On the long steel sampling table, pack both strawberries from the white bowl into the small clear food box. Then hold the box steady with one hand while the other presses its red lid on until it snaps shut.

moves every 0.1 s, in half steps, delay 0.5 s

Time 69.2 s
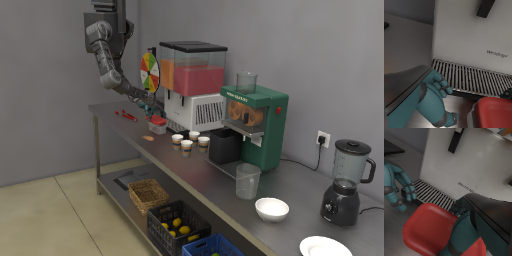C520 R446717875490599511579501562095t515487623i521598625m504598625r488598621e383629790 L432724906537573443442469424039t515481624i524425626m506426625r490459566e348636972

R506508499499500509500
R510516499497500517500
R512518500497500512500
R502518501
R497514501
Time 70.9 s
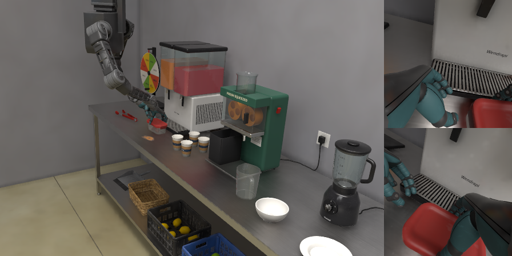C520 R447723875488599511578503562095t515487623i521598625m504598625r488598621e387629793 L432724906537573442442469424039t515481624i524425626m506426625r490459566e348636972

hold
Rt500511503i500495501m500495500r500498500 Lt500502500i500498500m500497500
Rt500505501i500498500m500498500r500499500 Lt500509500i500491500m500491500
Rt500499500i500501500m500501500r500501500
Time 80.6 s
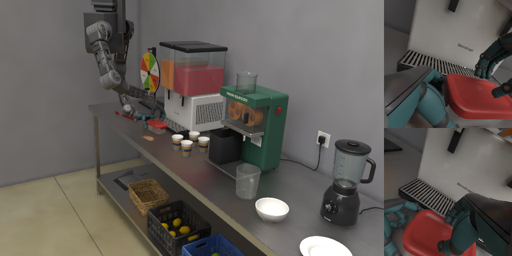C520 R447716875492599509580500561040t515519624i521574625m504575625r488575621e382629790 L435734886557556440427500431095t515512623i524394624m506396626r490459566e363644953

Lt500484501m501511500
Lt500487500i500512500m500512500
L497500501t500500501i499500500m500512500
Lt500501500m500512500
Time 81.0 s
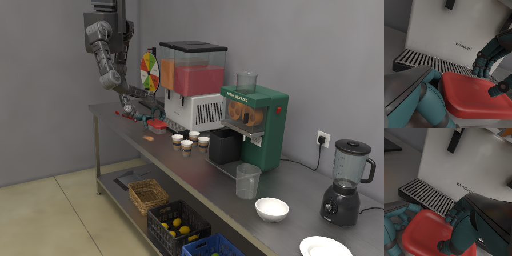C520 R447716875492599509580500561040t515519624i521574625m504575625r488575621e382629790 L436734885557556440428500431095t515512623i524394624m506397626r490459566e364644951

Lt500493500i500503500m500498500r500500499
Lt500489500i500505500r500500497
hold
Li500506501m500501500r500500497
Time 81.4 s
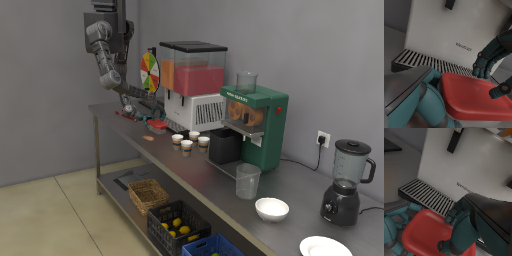C520 R447716875493599509580500561040t515519624i521574625m504575625r488575621e382629790 L437734886557556440428500431071t515497624i524409625m506411625r490459566e364644951

Lt501493500r500500497
Lm500501500
Li499506500r500499497
R499502502
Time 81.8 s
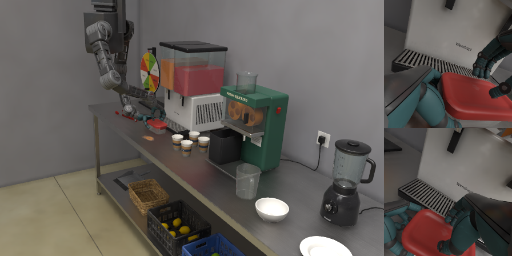C520 R447716875493599509580500561040t515519624i521574625m504575625r488575621e382629790 L437734886557556440427500431070t515496624i524408625m506413625r490459565e364644951

R501514503
R501526503
R499528502
R499522502
R500518500
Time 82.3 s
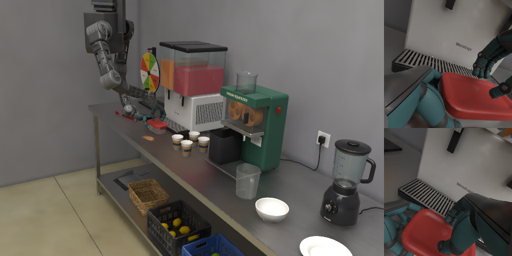C520 R447716875493599509580500561040t515519624i521574625m504575625r488575621e382629790 L437734886557556440427500431070t515495624i524408625m506412625r490459560e364644951

R497522498
R495528497
R495532497t500502500m499503502r500502501
R493534496m499505502
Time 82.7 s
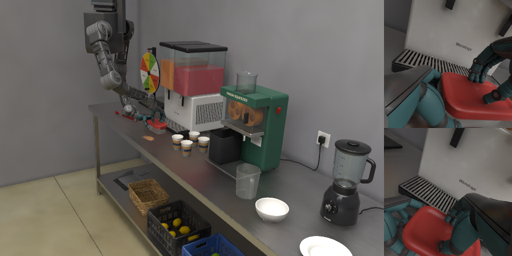C520 R447720875493599510579500561040t515519624i521574625m504574624r488575621e382631792 L437734886557556440427500431070t515495624i524408625m506412625r490458559e364644951

Rt499504500m499506503r499504501
Rt499506500i500503501m499507503r499506502
Rm499508503
R491530492t499500501i500511501m499517504r500513502
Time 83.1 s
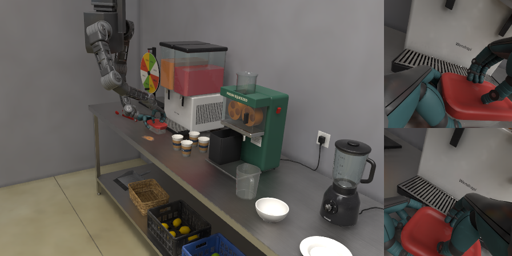C520 R448721876493599510580500561040t515517624i521573625m504571623r488572621e383631793 L437734886557556440427500431070t515495624i523408625m506412625r490458559e364644951

R491512492t499495501i501517500m499523503r500519501
R493488493t499493501i501518500m500525503r500521500e502490485 Lt501495501i500505501m500501500
R498464496502500501500t500490500i500515499m500523502r500518499e505484477 Lt500498500i500502500
R500446496505500503500t500490500i500506500 Lt499501500i500499500m500499500
R491442480513500506500t501492499i500501500m500502499r500501500 Lt499503500i500497500m500496500
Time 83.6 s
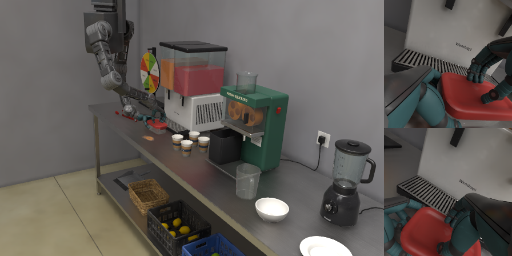C520 R448721876493599509580500561040t515516624i521572625m504570624r488571621e383631794 L437734885557556440427500431070t515495624i523407625m506412625r490458559e364644951

R484444462520498510500i500498500m500494499r500496500 Lt500505500i500495500m500494500
R478450449527498514500m500492499 Lt500516499i500487499m500484500r500501503
R479454447529498514500t500499500r500497500 Li500490499m500485500r500501505
R483466456526498511500e523428444 Lr500501505
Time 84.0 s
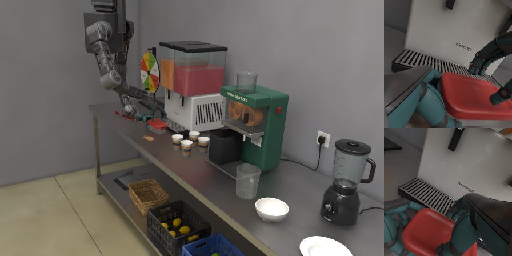C520 R447716875493599510580500560068t514510625i521591625m504596627r488593621e382630791 L437734886557556440428500431070t515496624i524407625m506412625r490458559e364644951

R487474468520500510500e532436461 Lm500492499r500500504
R490480475515500510500e524448473 Lr500500502
R488482474514500508500 L501500506m500492498
R491480476515500507500 L491496518m500492498
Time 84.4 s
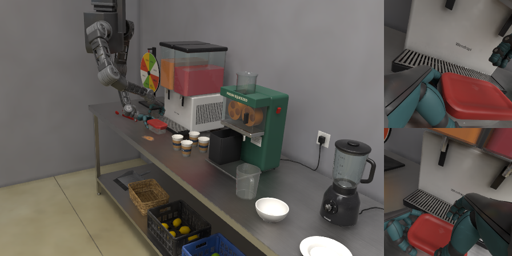C520 R443704867485596525579496561071t515504624i521590625m504591625r488591621e382620778 L437734885557556440427500431092t515507624i524396625m506402626r490459561e364644951

R491482480515500507500 L477490533m500491498r500500501
R490488489 L468482544
L467474541m500493498
L473452532
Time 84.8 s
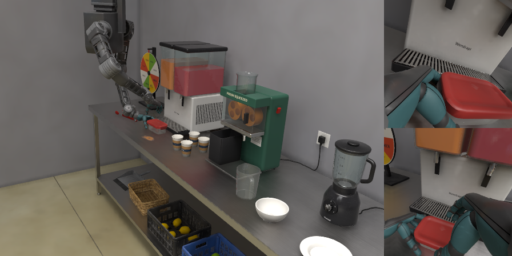C520 R439698860479590538579493561070t515504624i521589625m504590625r488590621e387607769 L437734885557556440427500431095t515513623i524396625m506398626r490459565e364644951

L477432526e450476558
L482432517m500502500
L489448510m500505501
L496470502
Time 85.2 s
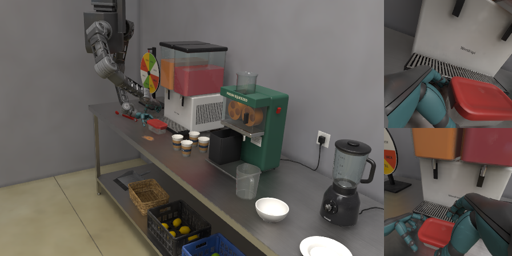C520 R438695857476587544580491560070t515504624i521589625m504590625r488590621e381606766 L432732890557556440427500431095t515513623i524396625m506393625r490459566e359642957

Lm500503501
hold
hold
hold
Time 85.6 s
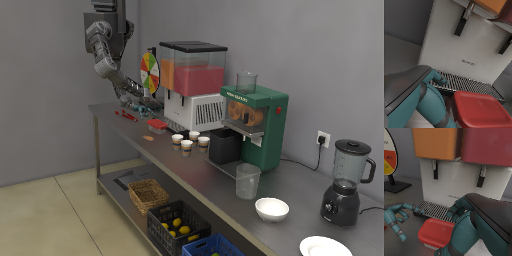C520 R438695857476586544579491560070t515504624i521589625m504590625r488590621e381606765 L427720896557556440428500431095t515513623i524396625m506388624r490459566e349638968

hold
hold
hold
hold
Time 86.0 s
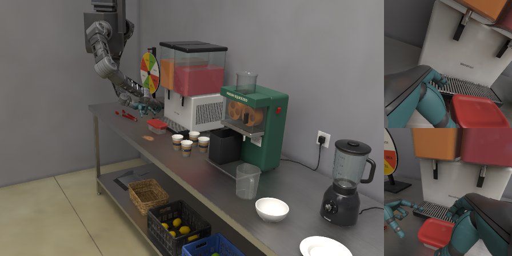C520 R438695857476586544579491560070t515504624i521589625m504590625r488590621e381606765 L427716896557556440428500431095t515513623i524396625m506393625r490459566e347636970

hold
hold
hold
hold
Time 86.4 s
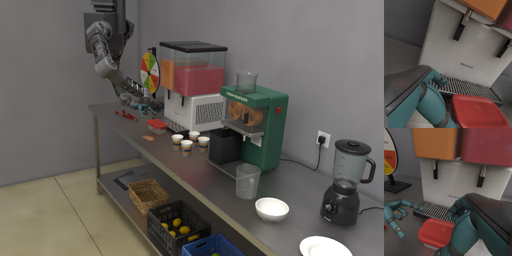C520 R438695857476586544579491560070t515504624i521589625m504590625r488590621e381606765 L427716896557556440428500431095t515513623i524396625m506394625r490459566e347636970

hold
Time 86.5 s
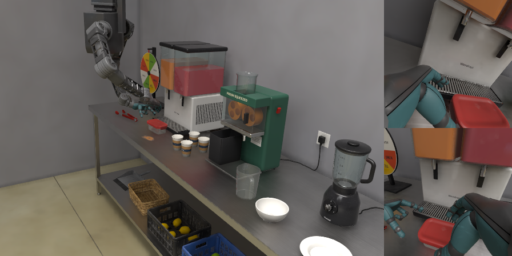C520 R438695857476586544579491560070t515504624i521589625m504590625r488590621e381606765 L427716896557556440428500431095t515513623i524396625m506394625r490459566e347636970

hold
hold
hold
hold
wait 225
done
